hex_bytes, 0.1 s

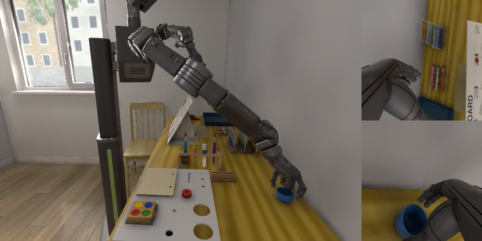R 344 366 511, 0 100 0, 66 0 -75, 61, tips 13 2 105, 20 75 105, 5 75 105, -8 34 55, -18 33 50. L 78 -34 1163, -7 88 47, -75 -36 55, 81, tips 13 10 103, 18 -89 104, 3 -90 105, -11 -90 102, -24 -88 86. Base. Camera 406, 0 25 97, 100 0 0

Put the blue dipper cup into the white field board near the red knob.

7FF7F58098008008005718018178007FF7DC8008007DE800800800800800800800800800800800800800000800800800800800800800800800800800800800800800800800800
